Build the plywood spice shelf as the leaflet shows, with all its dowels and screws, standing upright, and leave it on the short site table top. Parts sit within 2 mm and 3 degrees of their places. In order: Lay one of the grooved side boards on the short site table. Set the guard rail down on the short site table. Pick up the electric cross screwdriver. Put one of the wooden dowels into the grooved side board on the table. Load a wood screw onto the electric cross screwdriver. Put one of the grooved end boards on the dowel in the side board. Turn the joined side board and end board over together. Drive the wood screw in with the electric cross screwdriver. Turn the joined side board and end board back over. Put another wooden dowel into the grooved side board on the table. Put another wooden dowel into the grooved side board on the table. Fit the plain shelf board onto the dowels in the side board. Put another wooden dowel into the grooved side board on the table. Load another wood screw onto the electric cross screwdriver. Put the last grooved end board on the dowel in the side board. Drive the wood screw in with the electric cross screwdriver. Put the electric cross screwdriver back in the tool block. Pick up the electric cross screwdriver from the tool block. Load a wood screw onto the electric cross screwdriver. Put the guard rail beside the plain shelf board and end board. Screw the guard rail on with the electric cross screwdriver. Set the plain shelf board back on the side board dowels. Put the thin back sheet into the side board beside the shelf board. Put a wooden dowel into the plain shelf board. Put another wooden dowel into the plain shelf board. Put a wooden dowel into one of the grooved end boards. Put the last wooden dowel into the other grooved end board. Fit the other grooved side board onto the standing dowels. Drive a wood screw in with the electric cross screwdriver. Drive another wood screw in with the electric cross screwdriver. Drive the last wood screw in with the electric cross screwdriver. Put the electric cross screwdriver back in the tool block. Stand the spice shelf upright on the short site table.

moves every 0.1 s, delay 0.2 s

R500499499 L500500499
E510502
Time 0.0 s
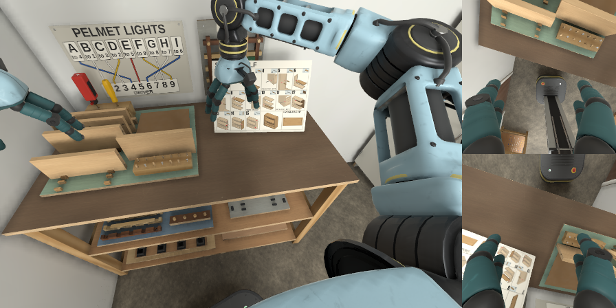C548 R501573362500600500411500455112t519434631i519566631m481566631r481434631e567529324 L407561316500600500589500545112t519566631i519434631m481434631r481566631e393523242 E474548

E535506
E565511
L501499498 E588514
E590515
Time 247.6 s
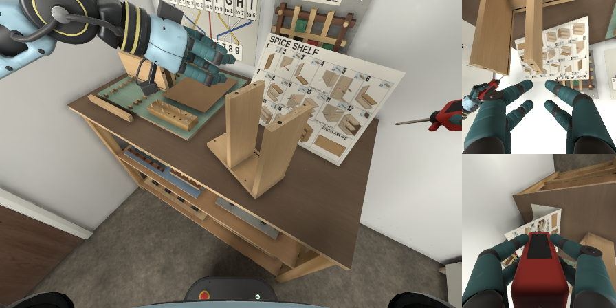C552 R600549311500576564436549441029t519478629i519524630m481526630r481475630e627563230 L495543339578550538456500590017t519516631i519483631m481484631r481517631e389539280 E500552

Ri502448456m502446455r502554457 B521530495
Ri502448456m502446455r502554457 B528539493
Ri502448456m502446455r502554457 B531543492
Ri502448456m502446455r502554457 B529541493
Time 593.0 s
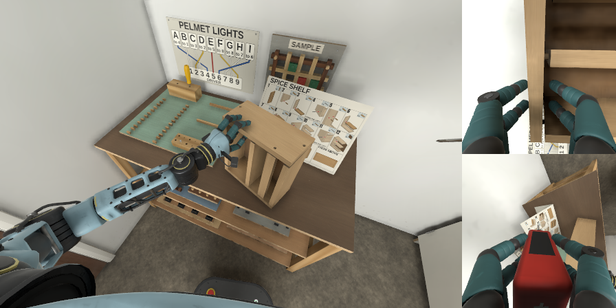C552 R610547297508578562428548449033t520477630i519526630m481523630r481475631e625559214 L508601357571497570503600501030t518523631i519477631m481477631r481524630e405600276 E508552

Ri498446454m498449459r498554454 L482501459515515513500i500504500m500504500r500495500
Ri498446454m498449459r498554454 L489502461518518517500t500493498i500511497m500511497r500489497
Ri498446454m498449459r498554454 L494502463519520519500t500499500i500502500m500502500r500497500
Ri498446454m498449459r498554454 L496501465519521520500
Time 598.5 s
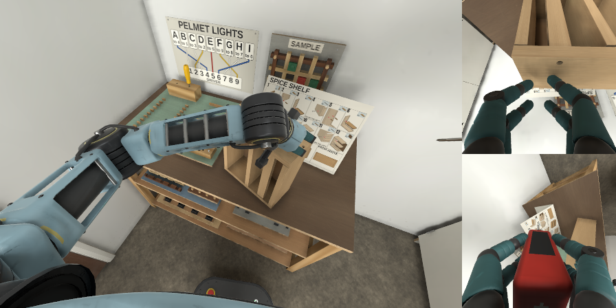C552 R609547297508578562428548449033t520477630i519526630m481523630r481475631e625559214 L540589334550571549430500571020t525520633i519484631m481483631r481516631e438574309 E508552

Ri499445454m499449460r499554454 L454500546t498499499
Ri499445454m499449460r499554454 L453499546
Ri499445454m499449460r499554454 L452499546
Ri499445454m499449460r499554454 L452499546
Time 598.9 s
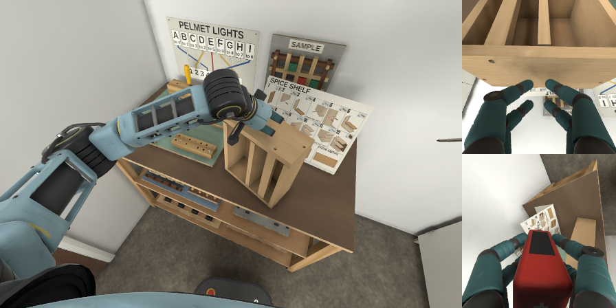C552 R610547297508578562428548449033t520477630i519526630m481523630r481475631e626559214 L525588350551571549430501571017t519517632i519484631m481483631r481516631e424573307 E508552

Ri499445454m499449460r499554454 L456502542
Ri499445454m499449460r499554454 L462506535
Ri499445454m499449460r499554454 L474511524
Ri499445454m499449460r499554454 L486513513
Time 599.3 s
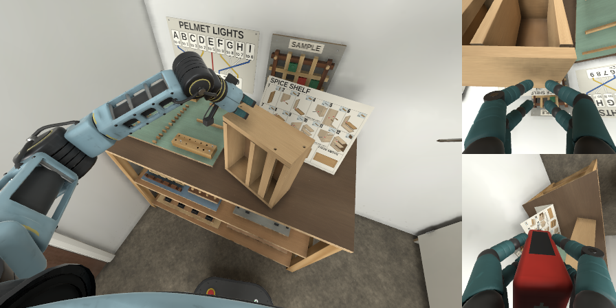C552 R610547297508578562428548449033t520477630i519526630m481523630r481475631e626559214 L507588368551571549430501571017t518517631i519484631m481483631r481516631e416572304 E508552

Ri499445454m499449460r499554454 L494513505
Ri499445454m499449460r499554454 L498514501
Ri499445454m499449460r499554454 L499517501
L498521501i500499501
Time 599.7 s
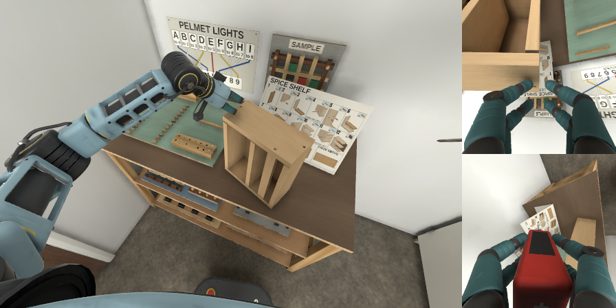C552 R610547297508578562428548450033t520477630i519526630m481523630r481475631e626559214 L501591375551570549430501571017t518517631i519483631m481483631r481516631e413572303 E508552

L498522502
L497524503i500496503
Li500495504
L496523503i500494505
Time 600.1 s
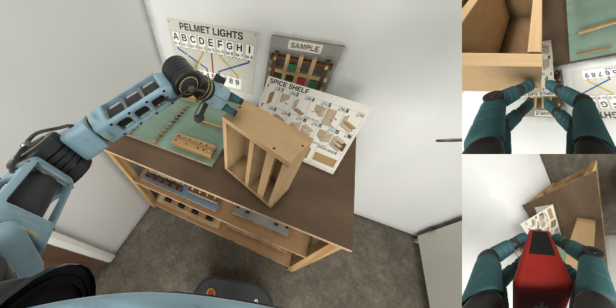C552 R609547297508578563428548450033t520477630i519526630m481523630r481475631e625559216 L501593376552569550430501571014t518517631i519487628m481483631r481516631e413574305 E508552

Li500493506
Li500492506
Li500491506
Li500490506
L496519503i500489506
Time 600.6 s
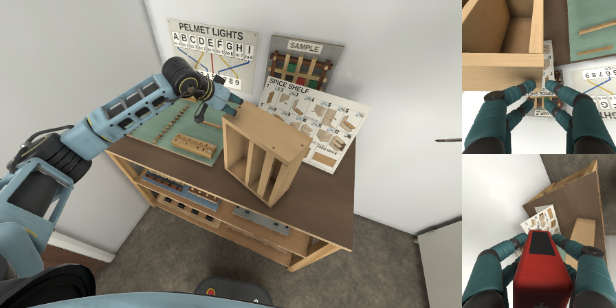C552 R609547297508577563428548450033t520477630i519526630m481523630r481475631e625559216 L501593376552569550430502571013t518517631i519488629m481483631r481516631e413574305 E508552

L496514503i500488507
L497504502i500487506e500495502
L499493499i500488506
L509488489i500489504
L524487473i500490503
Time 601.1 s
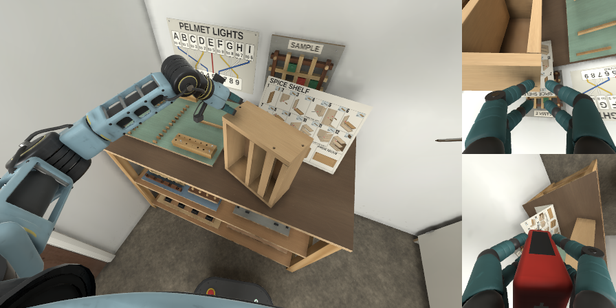C552 R609547297508578563428548450033t520477630i519526630m481523630r481475631e625559215 L500592376552570549430502571016t518517631i519485631m481483631r481516631e413573304 E508552

L537490459i500501498
L542494452i500507496
L544497452i500508496
L543499454
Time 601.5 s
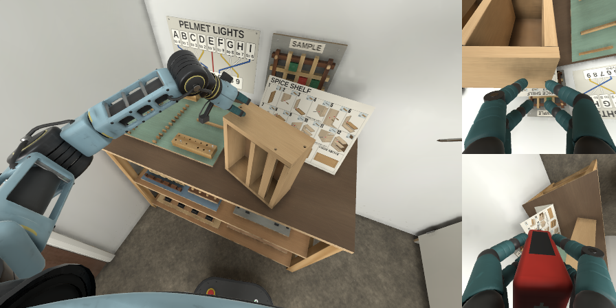C552 R610547297508578562428548449033t520477630i519526630m481523630r481475631e626559213 L507589368550571549430501571025t518517631i519475635m481483631r481516631e416571304 E508552

L543499455
L543499454
L543498453
L543498452e540499506
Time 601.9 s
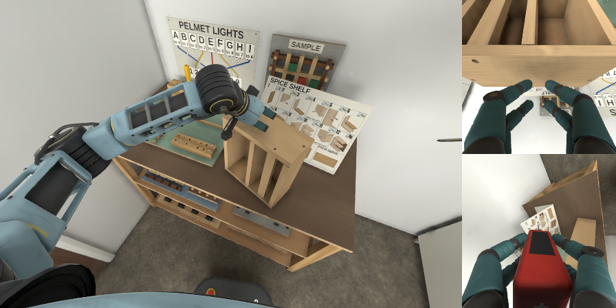C552 R610547297508578562428548449033t520477630i519526630m481523630r481475631e626559214 L523588353550571550429500571018t518517631i519482631m481483631r481516631e424573307 E508552

L542499453
L540501455
L532506465
L519511479
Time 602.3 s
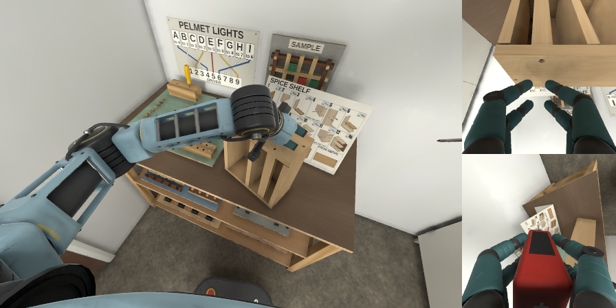C552 R609547297508578562428548450033t520477630i519526630m481523630r481475631e625559214 L538588337550571550429500571018t518517631i519483631m481483631r481516631e438574309 E508552

L507514491
L500514497
L498513499
L499514500
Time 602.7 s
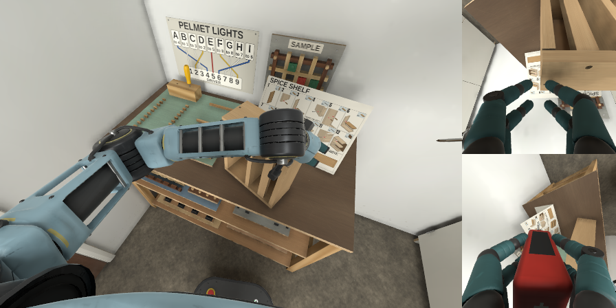C552 R609547297508578562428548450033t520477630i519526630m481523630r481475631e625559214 L547591328550571550429500571018t518517631i519483631m481483631r481516631e446575309 E508552

L501516500
L501517501t502502502
Lt503502502
L501516502
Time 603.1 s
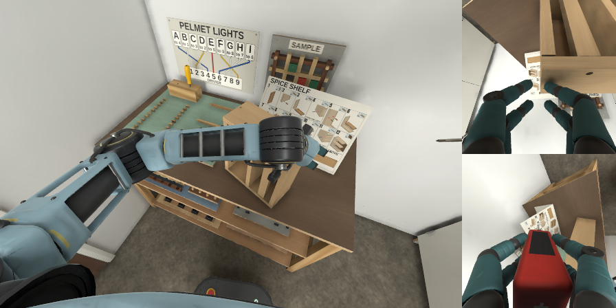C552 R610547297508578563428548450033t520477630i519526630m481523630r481475631e626559215 L547593329551570551430500571016t516515630i519483631m481483631r481516631e447576309 E508552

Lt505502503
Lt506503503
hold
Lt507503503
L502512503t508503502
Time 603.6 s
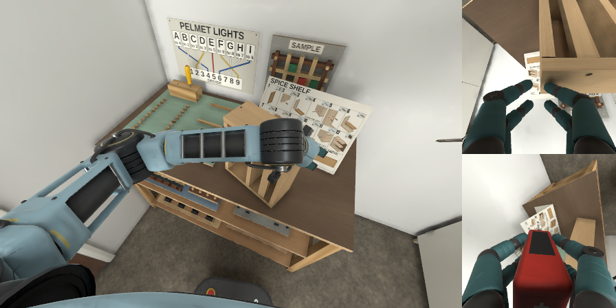C552 R610547297508578563428548450033t520477630i519526630m481523630r481475631e626559215 L547593329550570551430498571016t515515630i519483631m481483631r481516631e447576310 E508552

L501506503
L498497500t508504502
L492486495t507503501
L482479484t507503501
L470475473t505502500e483493503
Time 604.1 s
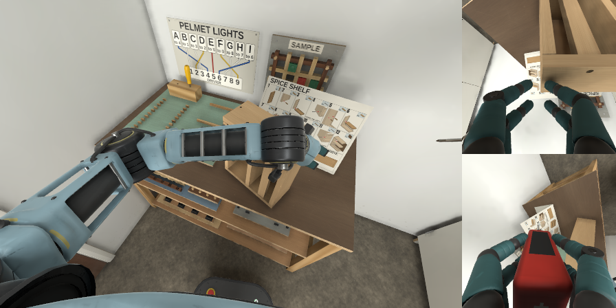C552 R610547297508578562428548450033t520477630i519526630m481523630r481475631e626559215 L547592328550570551430498571017t518516632i519483631m481483631r481516631e447576309 E508552

L459483467499502501500t498499499
L451495472499506506500t495498499
L447510482497511513500t494498499
L444523493496515518500
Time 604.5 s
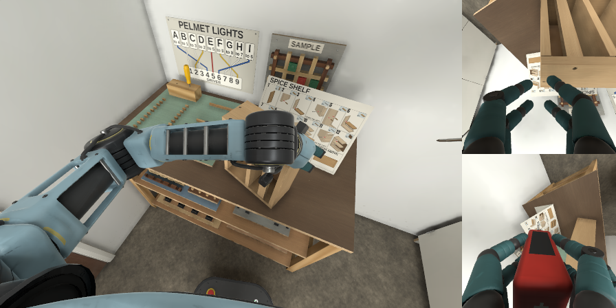C552 R609547297508578562428548449033t520477630i519526630m481523630r481475631e625559214 L541586322550571550430500571020t525519632i519483631m481483631r481516631e441574309 E508552

L442532500495518521500
L440536502495520522500
L439535501495520522500
L439534498494520520500
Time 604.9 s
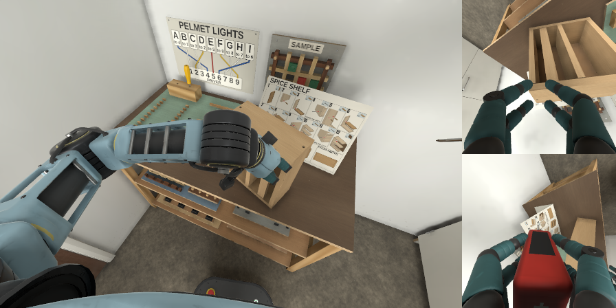C552 R609547297508578562428548449033t520477630i519526630m481523630r481475631e625559214 L521592316544581539443492582018t519517631i519483631m481483631r481516631e426574307 E508552

L439532495492520517500
L438530491489520514500
L437528486487519510500
L437525481485519506500
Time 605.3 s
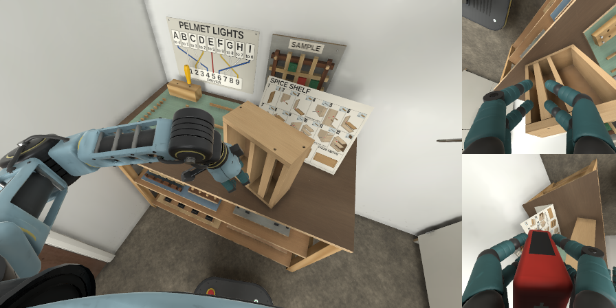C552 R610547297508578562428548449033t520477630i519526630m481523630r481475631e626559214 L501604316532592525466487593018t519517631i519483631m481483631r481516631e409573301 E508552

L437523475484518502500
L438520470483517497500
L442518465484515490500
L447516459484513482500
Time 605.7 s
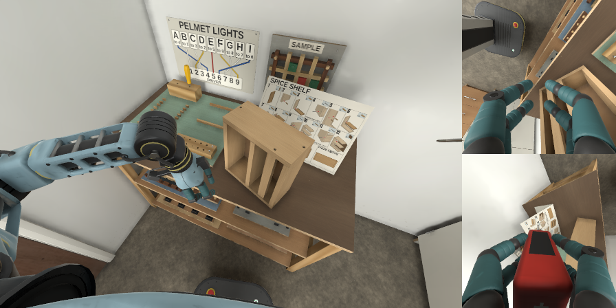C552 R610547297508578562428548449033t520477630i519526630m481523630r481475631e626559214 L480613310527596503489500599018t519517631i519483631m481483631r481516631e392570287 E508552

L454513456487509475500
L461510455492505469500
L470507459498499467500e489445436
L478506465505493467500e498454445
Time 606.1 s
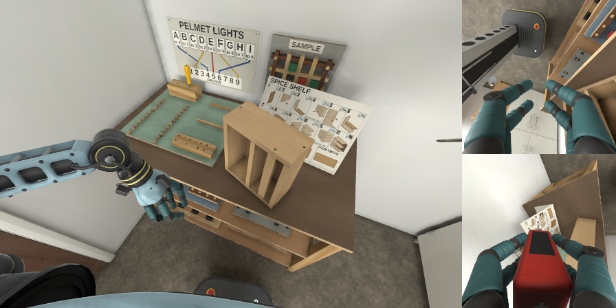C552 R610547297508578562428548449033t520477630i519526630m481523630r481475631e626559214 L462619296542588480507519598018t519517631i519483631m481483631r481516631e377557264 E508552

L484506471510488470500e502467451
L486508473514484473500
L487512473518480478500
L487515473520477483500
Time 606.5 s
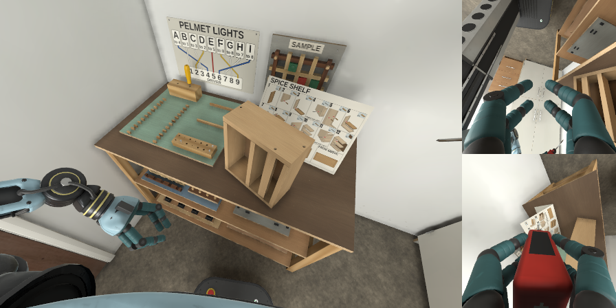C552 R610547297508578562428548449033t520477630i519526630m481523630r481475631e626559214 L455621283573566484510513599018t519517631i519483631m481483631r481516631e375540245 E508552

L490516475519477489500
L492514478516481493500
L496510484511487495500
hold
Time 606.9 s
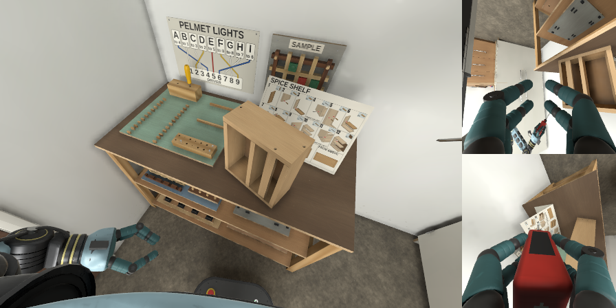C552 R610547297508578562428548449033t520477630i519526630m481523630r481475631e626559214 L451625275586547517485491599018t519517631i519483631m481483631r481516631e377538228 E508552

L499502497502498499500
L499501500
hold
hold
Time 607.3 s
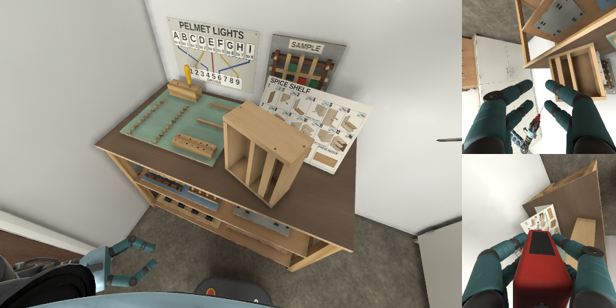C552 R610547297508578562428548449033t520477630i519526630m481523630r481475631e626559215 L450627272585541532473482595018t519517631i519483631m481483631r481516631e379541220 E508552

hold
L500500499
L501501500
hold
hold
